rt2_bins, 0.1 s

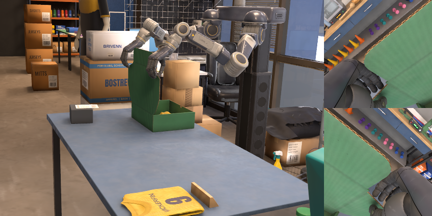R 646 -79 1081, 0 0 -100, 100 -2 0, 14, tips 16 34 123, 21 64 124, 4 63 125, -13 66 121, -27 68 109. L 650 259 1081, 0 0 -100, -100 2 0, 15, tips 16 -35 123, 21 -64 125, 4 -65 125, -12 -66 122, -27 -67 109. Base. Camera 1442 1994 1385, -42 -88 -23, -91 42 3

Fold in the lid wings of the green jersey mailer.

0 128 128 124 128 128 128 200 128 128 128 128 128 128 128 128 128 128 128 128 128 128 128 128 128 125 128 128 128 201 128 128 128 128 128 128 128 128 128 128 128 128 128 128 128 128 128 128
